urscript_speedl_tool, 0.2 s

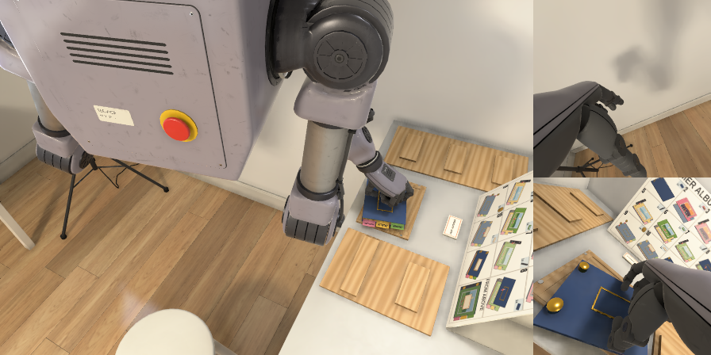R 280 841 696, 0 100 0, 92 0 -39, 27, tips 15 18 108, 24 76 109, 5 43 74, -11 40 66, -27 37 59. L -374 726 1042, 0 100 0, -29 0 -96, 96, tips 15 12 123, 26 -105 124, 5 -106 125, -16 -106 122, -40 -102 103. Base. Camera 1619, -4 73 69, 100 5 0

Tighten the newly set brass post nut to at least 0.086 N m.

speedl(in_tool([0.002, 0.001, 0.031, 0.00, 0.00, 0.00]), a=5) # right
rq_move(184) # right
set_thumb([0.000, 0.000, 0.000]) # right
set_index([0.000, 0.000, 0.000]) # right
set_middle([0.000, 0.000, 0.000]) # right
set_ring([0.000, 0.000, 0.000]) # right
set_little([0.000, 0.000, 0.000]) # right
speedl(in_tool([0.000, 0.000, 0.000, 0.00, 0.00, 0.00]), a=5) # left
rq_move(0) # left
set_thumb([0.000, 0.000, 0.000]) # left
set_index([0.000, 0.000, 0.000]) # left
set_middle([0.000, 0.000, 0.000]) # left
set_ring([0.000, 0.000, 0.000]) # left
set_little([0.000, 0.000, 0.000]) # left
set_base([0.000, 0.000, 0.00])
